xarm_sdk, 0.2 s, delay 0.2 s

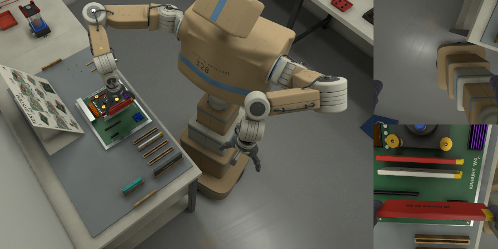R 336 -369 131, 0 1 -100, -94 34 0, 126, tips 0 -73 146, 0 71 146. L 369 254 360, 0 0 -100, 0 -100 0, 126, tips 0 75 146, 0 -74 147. Base. Camera 811 318 1388, -39 -26 -88, -54 84 0
right.set_servo_cartesian([335.8, -369.0, 130.6, 179.8, 0.6, -110.0])
right.set_gripper_position(850)
right.move_thumb(0.0, -72.5, 145.7)
right.move_index(0.0, 70.9, 145.8)
left.set_servo_cartesian([369.0, 254.2, 360.1, -180.0, 0.1, -0.1])
left.set_gripper_position(850)
left.move_thumb(0.0, 74.6, 146.0)
left.move_index(0.0, -74.0, 146.6)
base.move(0.0, 0.0, 0.0)

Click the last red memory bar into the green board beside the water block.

right.set_servo_cartesian([315.2, -469.5, 131.3, 179.8, 0.4, -110.1])
right.set_gripper_position(751)
right.move_thumb(0.0, -21.6, 149.5)
right.move_index(0.0, -7.8, 133.6)
left.set_servo_cartesian([368.8, 253.6, 360.5, -180.0, 0.1, -0.1])
